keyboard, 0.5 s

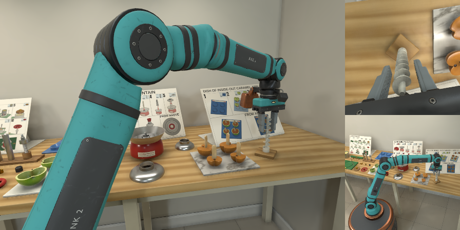R 365 223 677, 0 100 0, -97 0 -24, 42. Base. Camera 337, -1 21 98, 100 6 0

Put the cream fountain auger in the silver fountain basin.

> r1 x29
